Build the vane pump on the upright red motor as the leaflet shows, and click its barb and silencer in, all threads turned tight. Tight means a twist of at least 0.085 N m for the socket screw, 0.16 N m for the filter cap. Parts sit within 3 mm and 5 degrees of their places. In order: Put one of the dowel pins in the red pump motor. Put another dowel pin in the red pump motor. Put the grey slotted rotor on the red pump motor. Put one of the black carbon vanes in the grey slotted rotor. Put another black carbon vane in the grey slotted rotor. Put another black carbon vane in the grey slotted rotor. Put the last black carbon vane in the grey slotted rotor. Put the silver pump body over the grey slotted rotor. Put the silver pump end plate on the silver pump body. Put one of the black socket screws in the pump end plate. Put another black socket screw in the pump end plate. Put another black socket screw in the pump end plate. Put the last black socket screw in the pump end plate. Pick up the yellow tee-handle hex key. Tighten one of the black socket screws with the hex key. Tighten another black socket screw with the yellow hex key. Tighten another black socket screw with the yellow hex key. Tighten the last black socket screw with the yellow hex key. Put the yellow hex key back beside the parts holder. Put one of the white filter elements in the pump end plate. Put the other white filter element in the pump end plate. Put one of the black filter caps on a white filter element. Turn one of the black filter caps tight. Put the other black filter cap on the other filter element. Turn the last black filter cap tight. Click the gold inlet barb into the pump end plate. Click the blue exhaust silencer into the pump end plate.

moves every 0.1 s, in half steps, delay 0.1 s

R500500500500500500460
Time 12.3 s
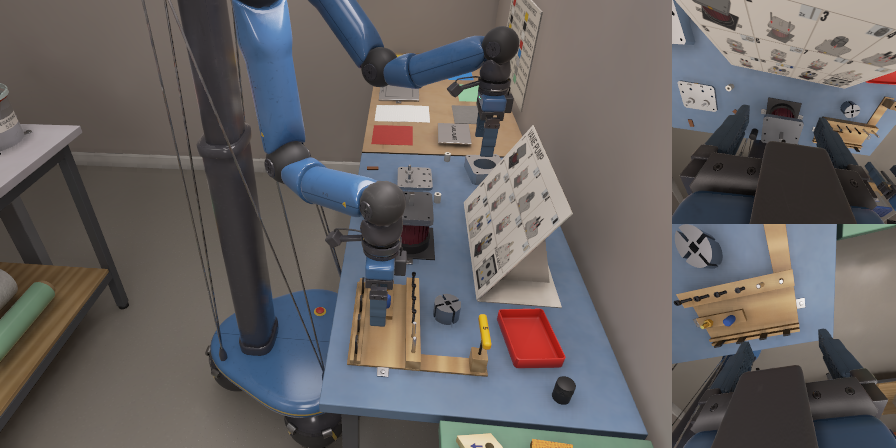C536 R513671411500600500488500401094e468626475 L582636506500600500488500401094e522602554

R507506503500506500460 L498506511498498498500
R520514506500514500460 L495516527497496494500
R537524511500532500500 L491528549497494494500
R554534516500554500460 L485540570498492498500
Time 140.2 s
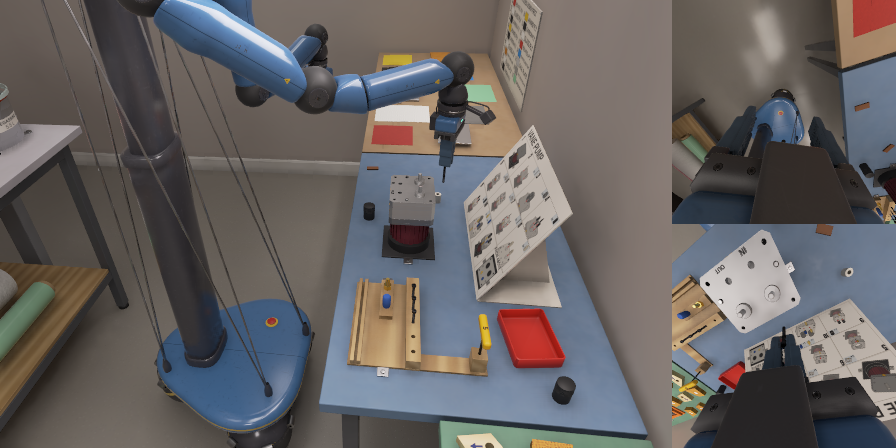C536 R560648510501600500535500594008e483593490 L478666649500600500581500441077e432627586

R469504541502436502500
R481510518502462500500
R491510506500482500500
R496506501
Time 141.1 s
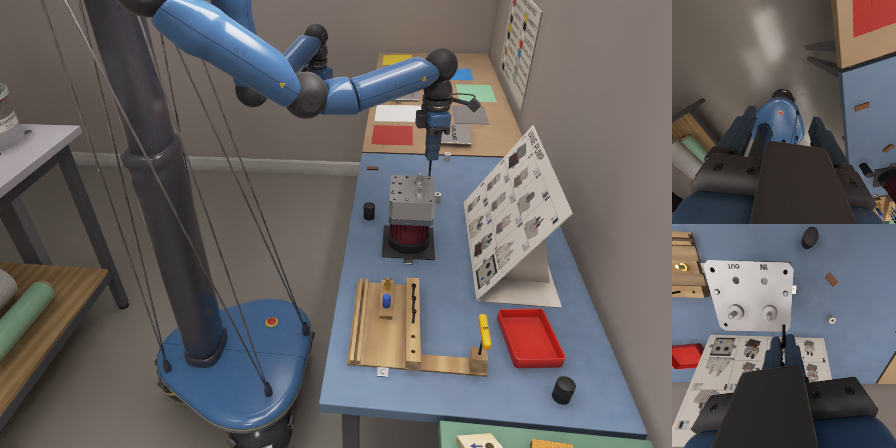C536 R554650519500600500491500600008e478597494 L478666649500600500581500441077e432627586

R500508500
R500508500
R500510500
R498510500
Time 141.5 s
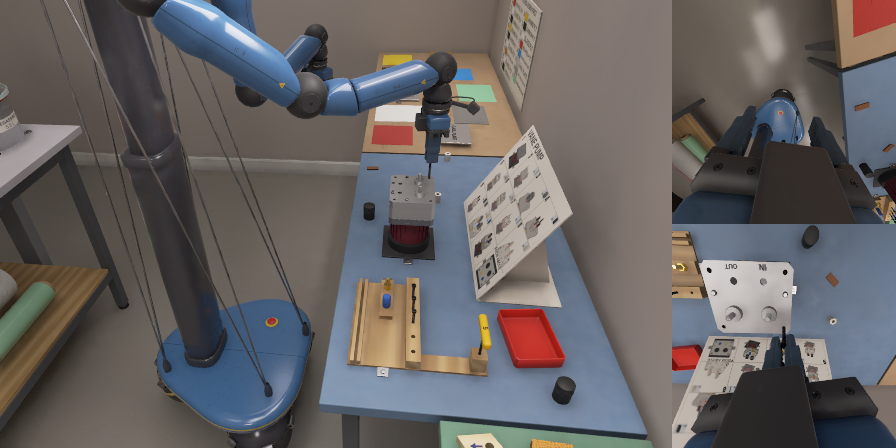C536 R554652519500600500491500600008e478597494 L478666649500600500581500441077e432627586

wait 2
R500500500
hold
R500502500
R500512498
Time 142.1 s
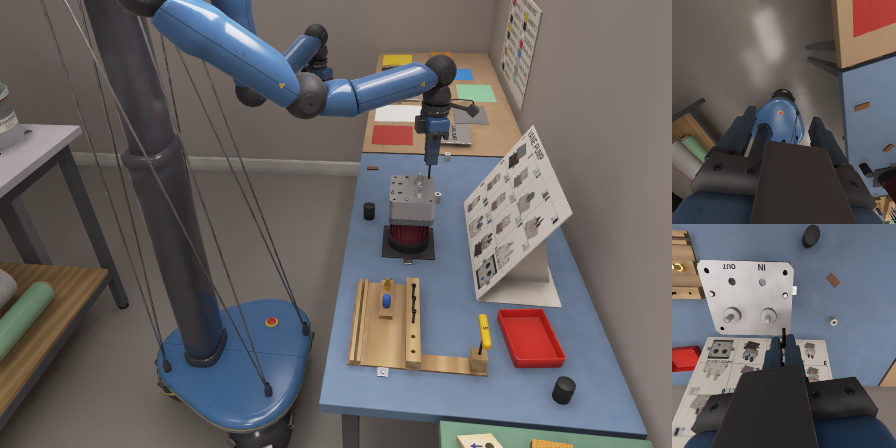C536 R554653519500600500491500600008e478597494 L478666649500600500581500441077e432627586

R500522498
R500528500
R500530500
R500528500
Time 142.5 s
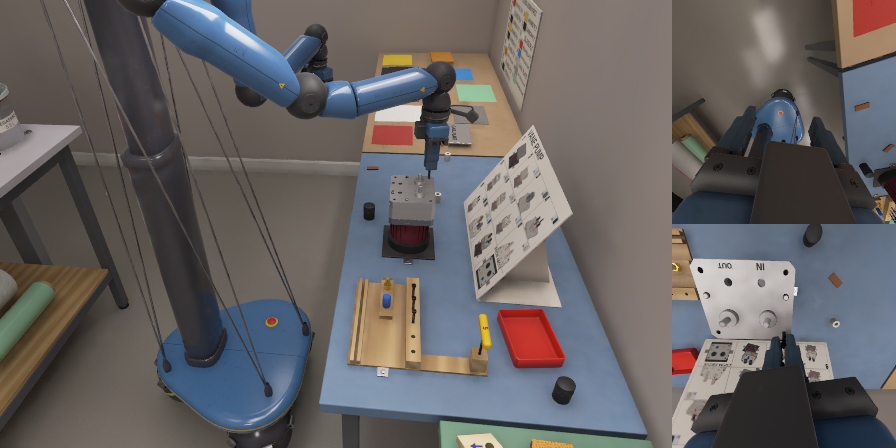C536 R554657518500600500491500600008e478597494 L478666649500600500581500441077e432627586

R500526500
R500520500
R498512500
R498506500
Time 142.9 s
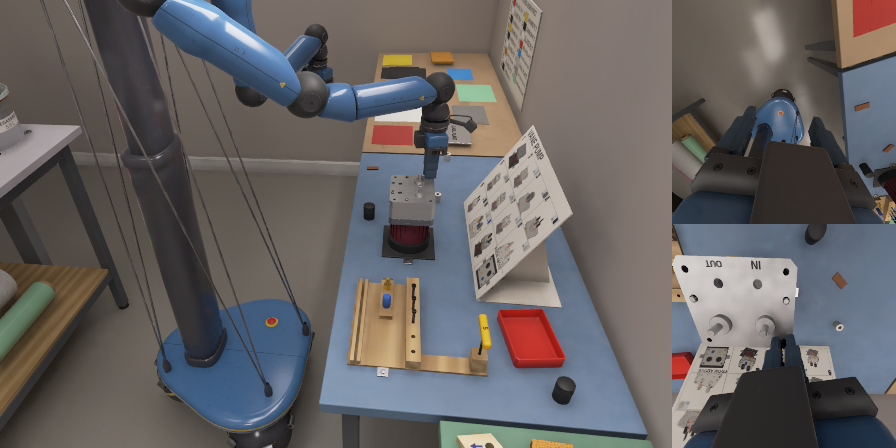C536 R554663519500600500491500600008e478597494 L478666649500600500581500441077e432627586

hold
hold
R498500500500550500500
R500500500500600500500
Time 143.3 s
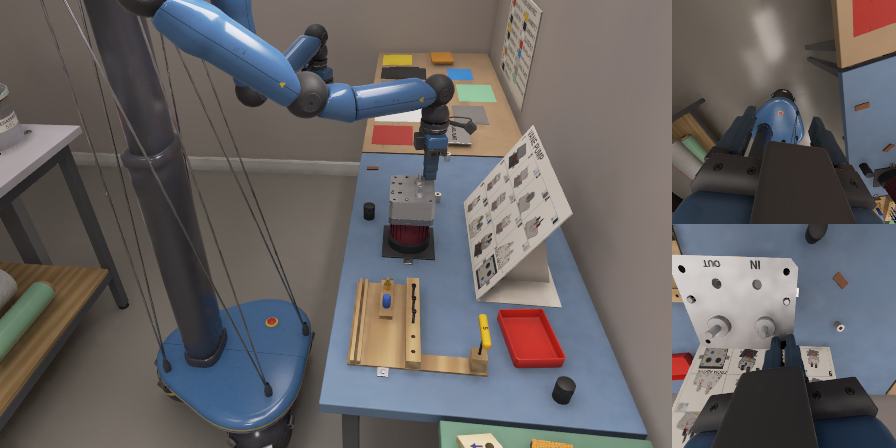C536 R554664518500600500492500600008e478597494 L478666649500600500581500441077e432627586

R500500502500616500500
R500500502500616500500
R500500502500616500500
R500500502500616500500 L500500500
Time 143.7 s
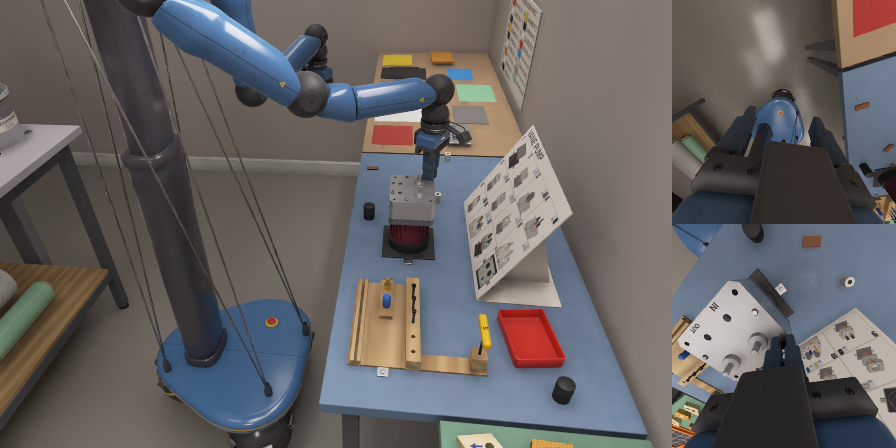C536 R554664518500600500568500574008e478596494 L478666649500600500581500441077e432627586

R500500502500616500500
R500500502500616500500
R500500502500616500500
R500500502500618500500
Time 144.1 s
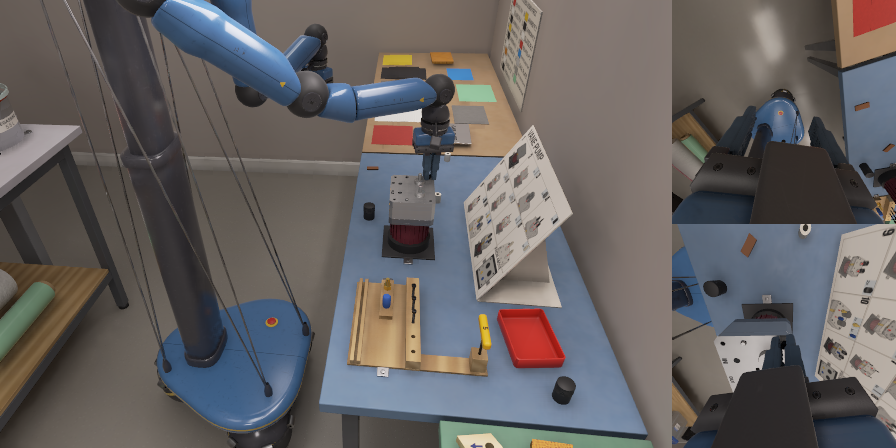C536 R554664518500600500600500493008e478596494 L478666649500600500581500441077e432627586

R500500500500618500500
R502500500500616500500
R502500500500616500500
R502500500500616498500
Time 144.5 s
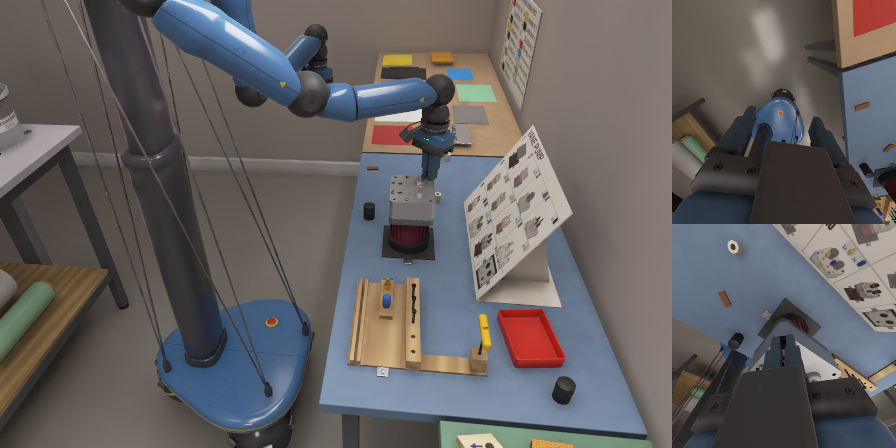C536 R554664518500600500557500418008e478596494 L478666649500600500581500441077e432627586

R502500500500616498500
R500500500500618500500
R500500500500618500500
R500500500500616500500
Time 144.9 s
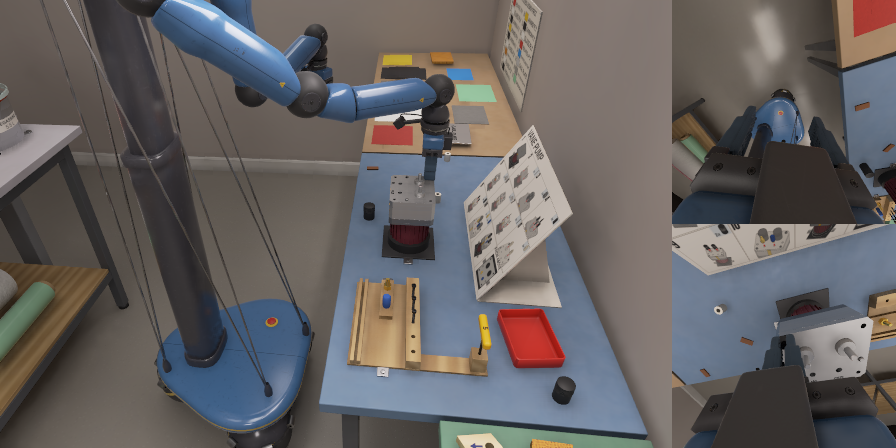C536 R554664518500600500471500404008e478597494 L478666649500600500581500441077e432627586

R500500500500616500500
R500500500500616500500
R500500500500616500500
R500500500500616500500
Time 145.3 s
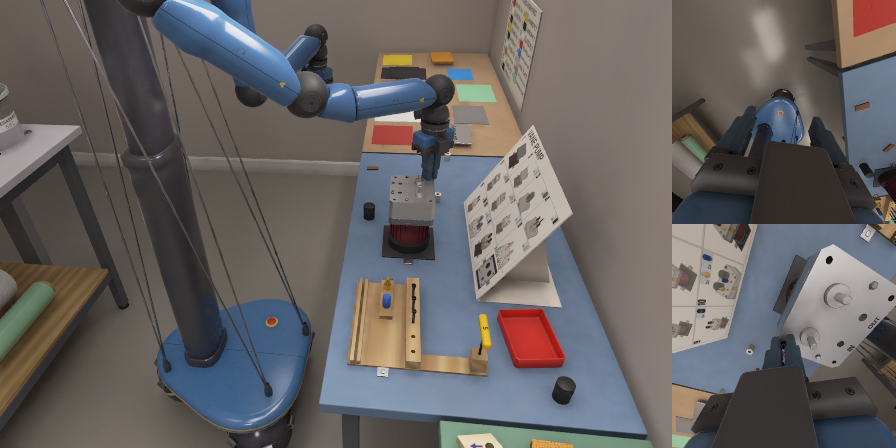C536 R554664518500600500407500463008e478597494 L478666649500600500581500441077e432627586

R500500500500616500500
R500500500500616500500
R500500500500616500500
R500500500500610500500
